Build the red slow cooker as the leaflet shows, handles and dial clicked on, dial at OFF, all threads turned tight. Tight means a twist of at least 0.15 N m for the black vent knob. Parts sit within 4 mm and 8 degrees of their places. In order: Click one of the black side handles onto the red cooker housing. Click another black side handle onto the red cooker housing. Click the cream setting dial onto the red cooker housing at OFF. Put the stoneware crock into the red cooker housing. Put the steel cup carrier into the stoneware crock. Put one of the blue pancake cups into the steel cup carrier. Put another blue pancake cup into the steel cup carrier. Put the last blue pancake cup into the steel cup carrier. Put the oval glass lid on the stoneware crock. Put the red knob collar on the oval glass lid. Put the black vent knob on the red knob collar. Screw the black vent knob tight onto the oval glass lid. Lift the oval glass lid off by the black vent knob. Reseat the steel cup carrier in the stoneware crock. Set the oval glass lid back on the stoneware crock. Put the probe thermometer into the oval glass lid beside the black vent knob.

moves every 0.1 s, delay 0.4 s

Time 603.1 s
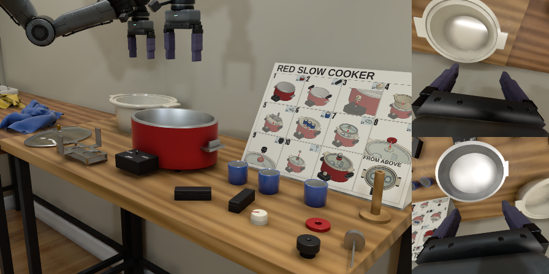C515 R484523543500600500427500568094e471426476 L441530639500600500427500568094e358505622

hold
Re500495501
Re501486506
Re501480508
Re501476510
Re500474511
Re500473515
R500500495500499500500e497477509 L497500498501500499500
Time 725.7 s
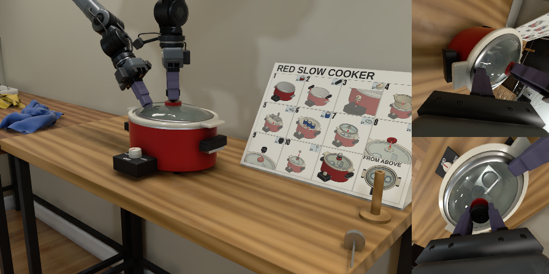C515 R478547523500600500494500600036e521432484 L459555541547576455555435448000e381462620

R499500500500556500500e502508495
R499500500500556500500
R499500500500557500500
R499500500500556500500
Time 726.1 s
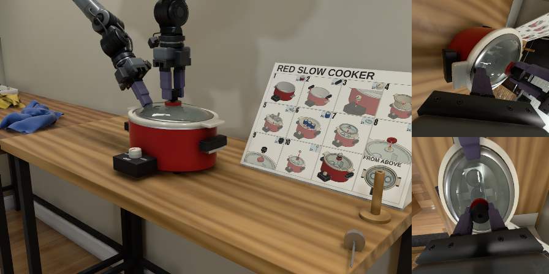C515 R478547523500600500572500570036e522437481 L459555541547576455555435448000e381462620

R499500500500556500500e501509495
R499500500500556500500
R499500500500556500500
R499500500500556500500e500507497
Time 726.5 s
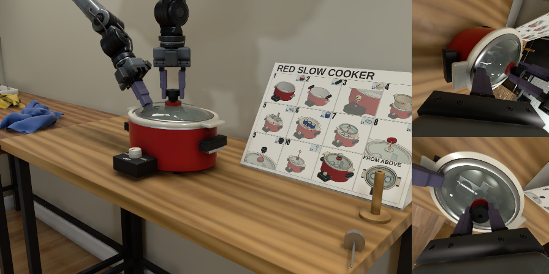C515 R478547523500600500600500491036e523441478 L459555541547576455555435448000e381462620

R499500500500556500500
R499500500500557500500
R499500501500556500500
R499500501500556500500e499508498
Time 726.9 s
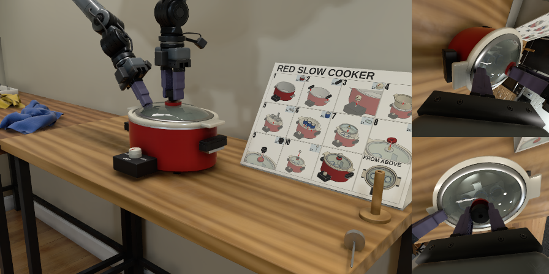C515 R478547523500600500558500419036e523445476 L459555541547576455555435448000e381462620

R499500501500556500500e500496503
R499500501500556500500e500494504
R499500501500556500500
R499500501500556500500e500504499
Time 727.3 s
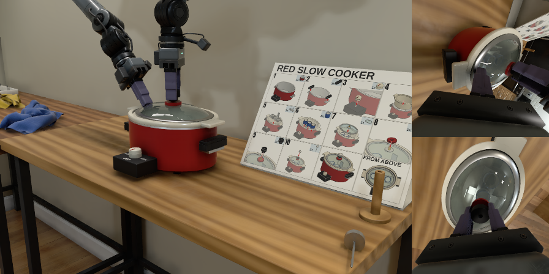C515 R478547523500600500476500403036e523449474 L459555541547576455555435448000e381462620

R499500501500556500500e500495504
R499500501500556500500
R499500501500556500500e499506499
R499500501500553500511
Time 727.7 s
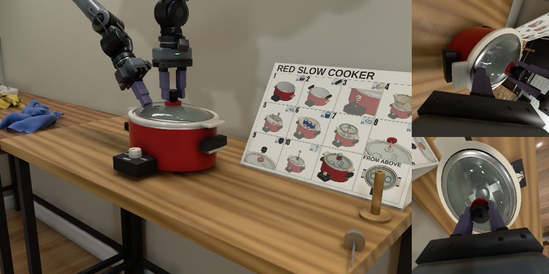C515 R478547523500600500411500455036e523449474 L459555541547576455555435448000e381462620

R499500501500532500500
R499500501500511500500
hold
hold
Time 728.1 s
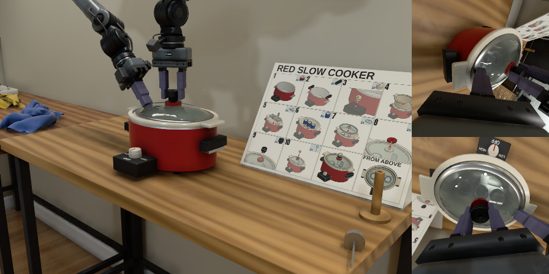C515 R478547523500600500407500537036e523450474 L459555541547576456555435448000e381462620

hold
hold
hold
R500500499500476500500e500494503
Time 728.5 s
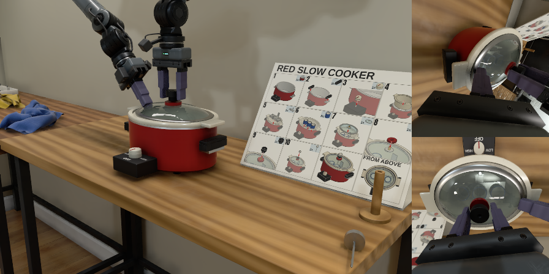C515 R478547524500600500416500554047e523451473 L459555541547576455555435448000e381462620

R500500499500452500500
R500500500500444500500
R500500499500444500500e500490505
R500500500500444500500
R500500500500443500500
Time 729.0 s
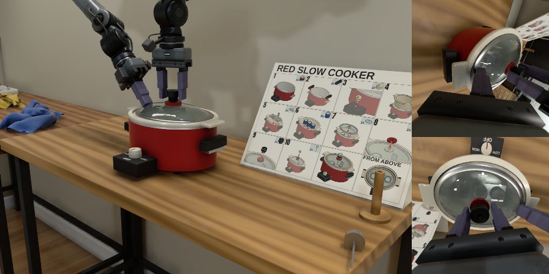C515 R478547524500600500405500531047e523450474 L459555541548576455555435448000e381462620

R499500499500443500500e499491505
R500500499500444500500
R500500500500444500500
R500500499500444500500e499490505
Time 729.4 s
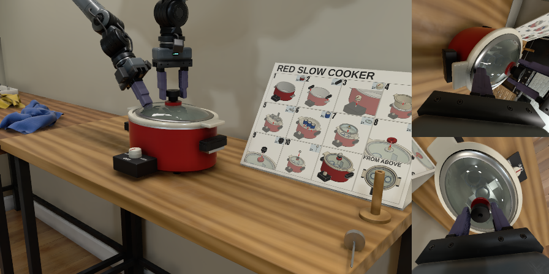C515 R478547524500600500415500448047e523446476 L459555541548576455555435448000e381462620

R500500500500444500500
R500500500500443500500
R500500500500444500500e499489506
R500500499500448500484
